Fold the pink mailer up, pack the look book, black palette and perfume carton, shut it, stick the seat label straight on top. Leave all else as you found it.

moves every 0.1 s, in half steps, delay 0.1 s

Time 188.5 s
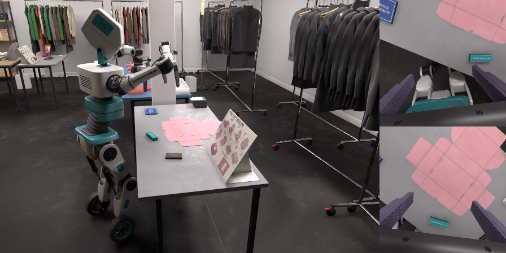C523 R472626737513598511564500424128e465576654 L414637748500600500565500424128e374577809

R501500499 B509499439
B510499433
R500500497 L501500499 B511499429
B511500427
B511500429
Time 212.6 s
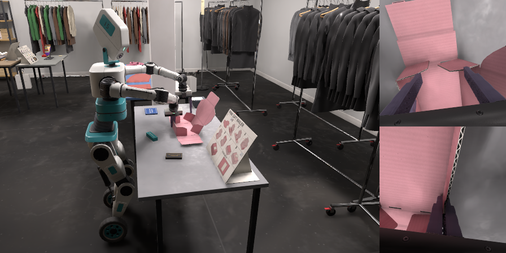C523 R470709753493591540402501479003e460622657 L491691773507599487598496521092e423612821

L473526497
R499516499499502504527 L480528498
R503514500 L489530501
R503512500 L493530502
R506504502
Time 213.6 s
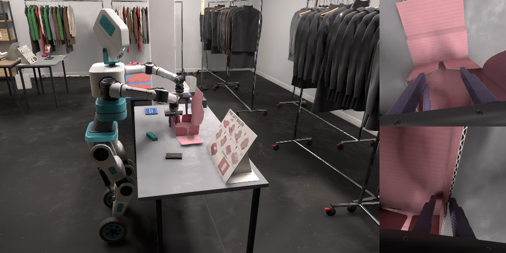C523 R470706752492592539402500480030e460619657 L486693772505599486598498520077e422613822

R510412474488490495500
R520420448490480491500 L500518503
R529446416488466487500
R536472399488458484470 L501518496
R537486392488456484500 L503518487
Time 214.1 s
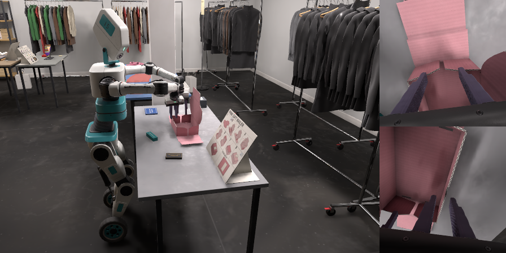C523 R475687738495596528408507461030e459606646 L486694772504599487598499520069e422613822

R539494387488454484500 L506518476
R540498389488452484500e482484433 L507518471
R542502390488450484500e479488436 L504520477
R542506390488448484500e478494440 L502518489
R543510391485444484500
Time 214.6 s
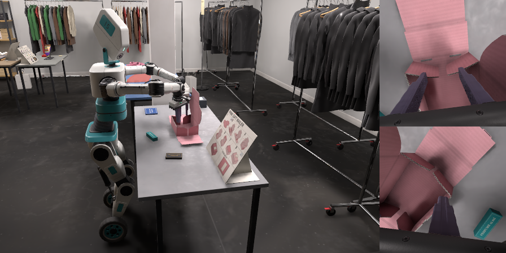C523 R485685707501598517437514423000e454604627 L487694767504599487598499520070e425614818

R543516394485438484500
R546526397485434484500
R547534402484432485500 L500516497499500501500
R544542411484434485500
R539552420487440488500
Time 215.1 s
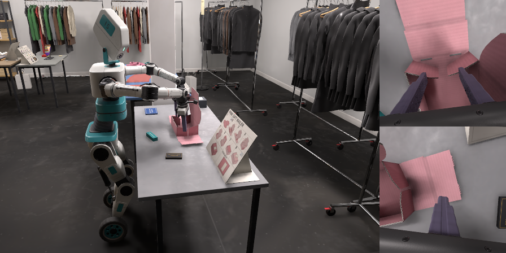C523 R497691679509599507494507400000e448607615 L487694767504599487598499520070e425614818

R529560440494458492500
R514558469498480496500e495520490
R505544488501494499500e501508499
R503520500e499502501
Re500502500 L500514500
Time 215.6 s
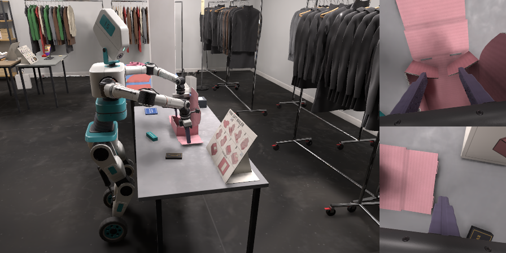C523 R502704668513599506521503402000e446611612 L487694767504599487598499520070e425614818

R501502501
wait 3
R501502501
hold
hold
R503502500
hold
R501504501
R503516503500498500500
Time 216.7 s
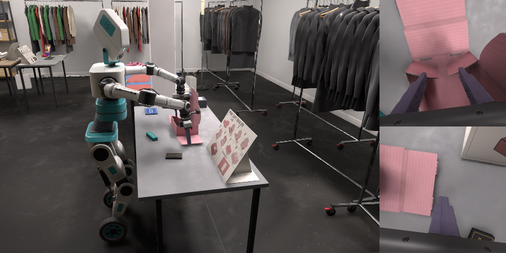C523 R502705668513599506521503402000e446611612 L487694767504599487598499520070e425614818

R506530502500496500500
R504532504
R501524508
R497512519
R494500524504500501500
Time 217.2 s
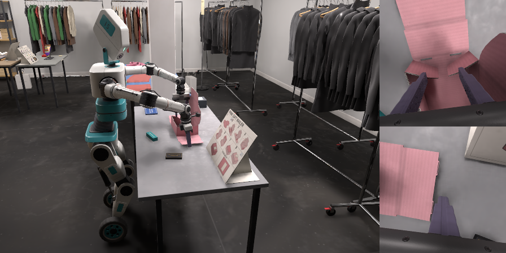C523 R502711670513599506522504403000e448614615 L487694767504599487598499520070e425614818

R497480521514498505500
R497462521524496506500
R496454526533494508500
R494458534539494508500
R493470544539496508500
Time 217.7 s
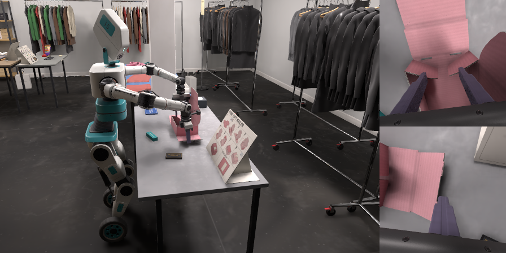C523 R501703675507596526525524406000e443614608 L487694767504599487598499520070e425614818

R490482553536496508500
R488494562530498508500
R488506559520500507500
R492528539512502505500
R496546520504504504500e508518515
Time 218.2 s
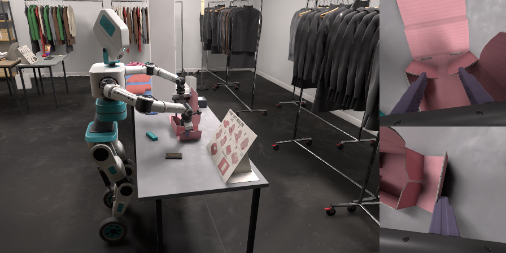C523 R498700689501586550524549416000e443620609 L487694767503599487598499520070e425614818

R499546507500504503500e508512512
R499530507
R498496511501498499500
R496468520501492496500
R495456527500492497500
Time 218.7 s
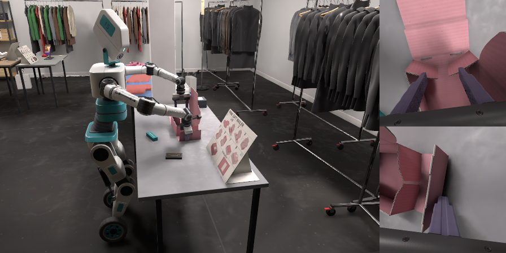C523 R498705691501586551523550416000e444621610 L487694767503599487598499520070e425614818

R492458533
R491464537503498500500
R492472539504498501533
R495484530506500502500
R498494517509500502540
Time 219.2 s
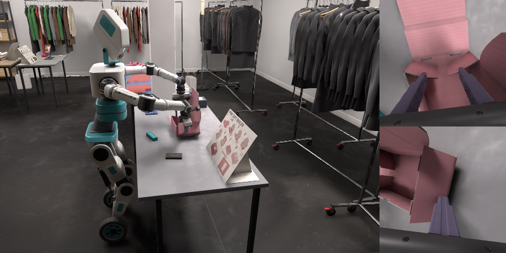C523 R496695699500585553526551418000e445618612 L487694767503599487598499520070e425614818

R503498503512502505540
R507498493512504508540
R507498493509504505540
R504500498501502501527
R503500500500500500500
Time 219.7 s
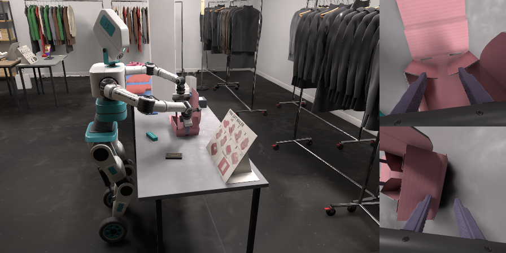C523 R497694699498580560522559422066e444620611 L488694767504599487598499520070e425614818

hold
hold
hold
R497504524507504507500
R491506546516508512497
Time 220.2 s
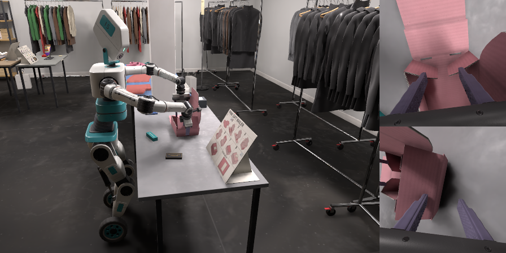C523 R496693699498580560522559423066e444621611 L488694767504599487598499520070e425614818

R490504553512502505500
R492498549504494496496e514498520
R490492547499490492500
R490490545497490492494
R490490542497496495500
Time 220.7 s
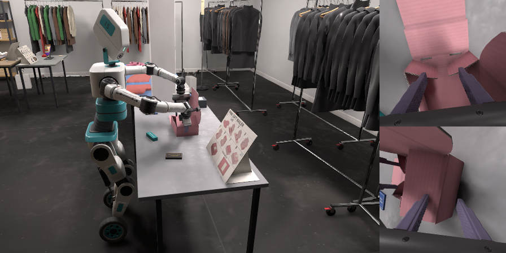C523 R494692713496576565524564427056e448621616 L488694767504599487598499520070e425614818

R489498536494500498492
R491514522477502496500
R494528513464504492500
R495538509458504493500
R495542503460504494500
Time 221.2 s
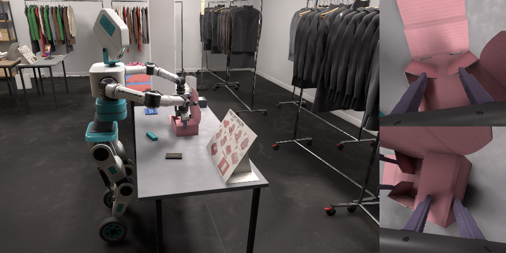C523 R492694718503587549526546415048e454613626 L488694767504599487598499520070e425614818

R496532502474502496500e518480546
R497516500e507492517 L497516500
Re499502501
R500508500
hold
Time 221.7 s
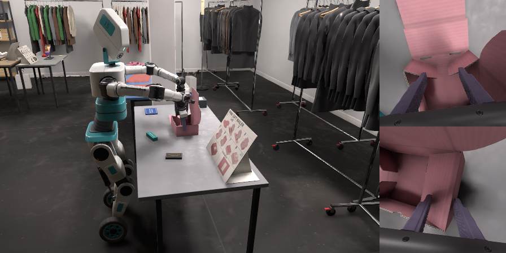C523 R492698719506594534526532409048e456610632 L488694766504599487598499520070e425614818

R500508500497500500490
R500518497481504497490
R500528494464506492490
R500526494455506490497
R501524490453506490500
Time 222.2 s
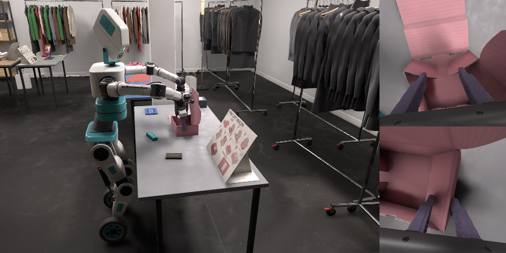C523 R492701718511598517524514404039e459606645 L488694766504599487598499520070e425614818

R503514484453506490500e506480602
R506506481455506490462
R507502483473504495500
R506500484491502498500
R506502484
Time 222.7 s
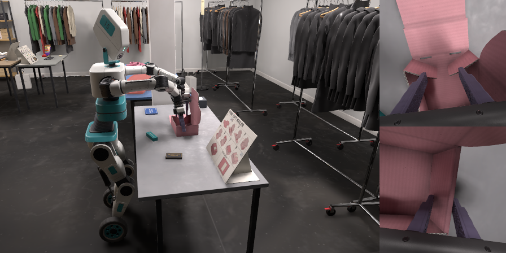C523 R492703714517597483519480404040e460603662 L488694766504599486598499520069e425614818

R505502486
R503504487
R504506490
hold
hold
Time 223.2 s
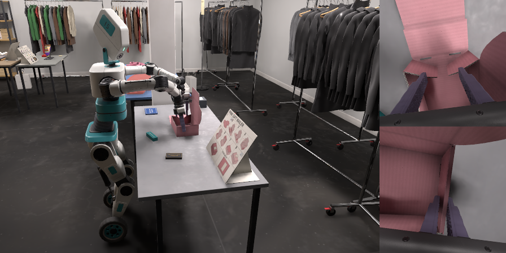C523 R493702713518597486519482404015e460603659 L488694766504599486598499520070e425614818

hold
hold
R502514494480504496500
R504522493468504493500
R504522493476504494500
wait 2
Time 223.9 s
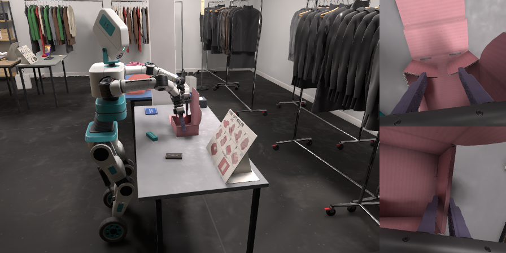C523 R493702712520594474518470406020e459604667 L488694766504599486598499521069e425614818

R503522497496502499500 L495512503
R501520499509500502500 L485488516503504497500
R500518503523498507500 L474464533505512491460
R500516506529496507500 L465458557509538487460
R500514506526498507500 L457472582515564486460
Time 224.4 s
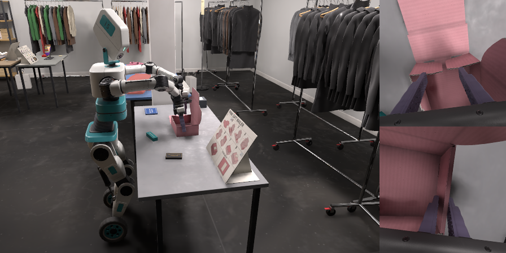C523 R493703713517598487520483403015e460603656 L484689771509599489599493513069e418610827

R500512503513500503500 L457492590516576491460
L463506587518580495462e446490546
R500512497496500499500 L470514583518580497500e455496535
L475518579517578499500e457500531
L482524578517578499500
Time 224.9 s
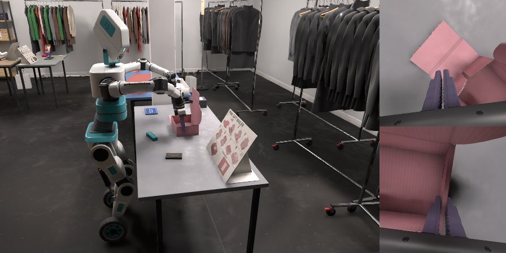C523 R493703713515599498522495402010e460604651 L473688795512599497581488442000e403608840

L486530576517580499500
L487540572515576498500
L487552566513566498500
L493556544505542497500
L497556521499518499500
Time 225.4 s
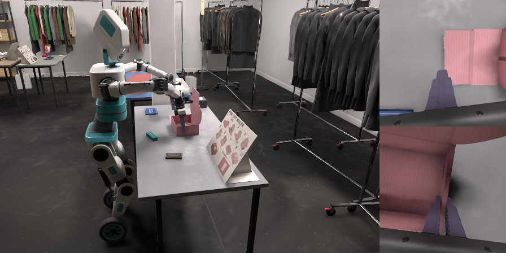C523 R493703713515599499522495402010e460605650 L469699814514599501526497404000e395613845

L501536508
R500512497
hold
hold
L506516500500502500500
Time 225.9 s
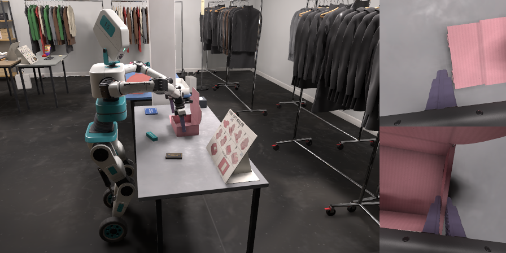C523 R493703713515599499521495402010e460605650 L469705816514599500522496403000e394614845

L510532498
L508532497
L504524493e511500494
L506512484499500499500e511498494
L507498477496500499500
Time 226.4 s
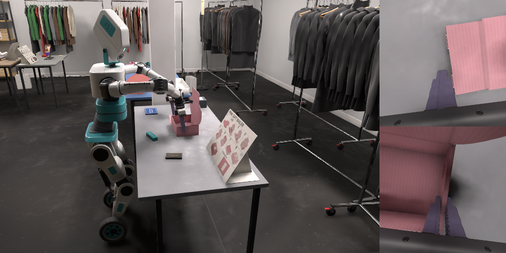C523 R493703713515599499521495402010e460604651 L471711814514599499521496402000e398616843

L504480480487502497500
L506462478476504494500
L507456471466506494500
L508460464460506491500
L511470454461506490500
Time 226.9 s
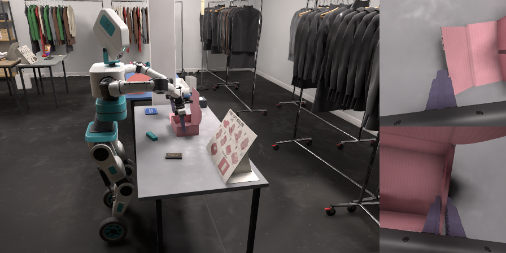C523 R493703713515599499522495402010e460604650 L472703809518596479518476404000e391616846

L514482445464506492500
L515494441471504493500
L515506441478502494500
L509526460489502498500
L504544480
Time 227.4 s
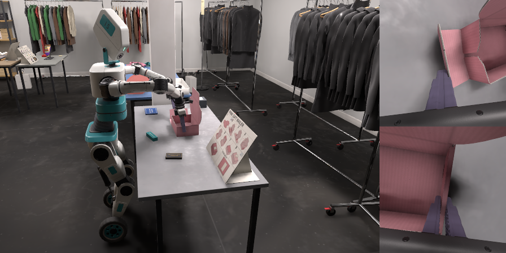C523 R493703713515599499522495402010e460604650 L475700796523586455512451414000e391621846

L502544491
L500530494
L502496489
L503468481e504482501
L505456473e507474501
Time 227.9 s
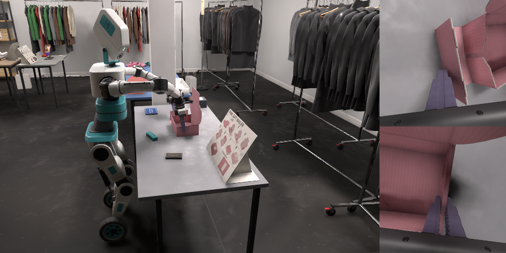C523 R493703713515599499522495402010e460604650 L476705793523586454512451414000e393622845

L507458468
L509464463497500500500
L509470460496502499533
L507482471493502499500
L506494487490502499540
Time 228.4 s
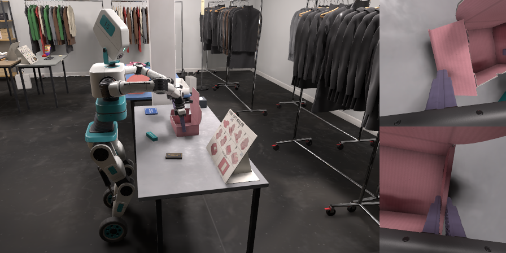C523 R493703713515599499522495402010e460604650 L478695785523585452511449415000e395619844

L504498501489502498540
L502496510487502497540
L501496508491500498532
hold
L503500500
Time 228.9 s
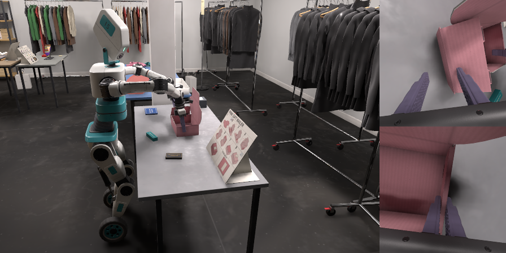C523 R493703713515599499522495402010e460604650 L478694785523580445509441419065e393621845

hold
L503502497499498501500
L507502480489494504500
L512504462480492504500
L513504455487498499500
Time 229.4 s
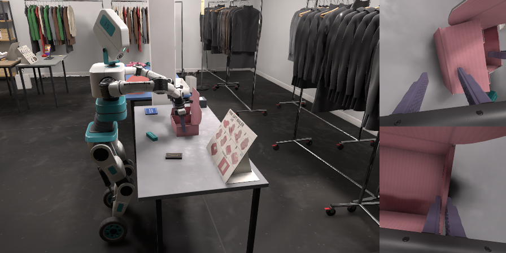C523 R493703713515599499522495402010e460604650 L479694781524576439513436425065e394623844

L513500455498506493496
L513492452504506496500
L510488453505504497491
L509490457506502500500
L505498464507500501486e529482486
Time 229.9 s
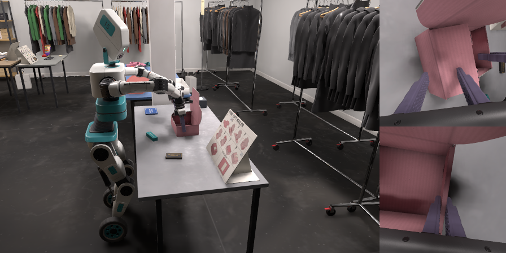C523 R493703713515599499522495402010e460604650 L482692769524576440508437423056e400622841

L503514479522498506500e536472481
L501528487535496509500e545464473
L498538490542494510500
L497542495539494510500
L497532497523496507500
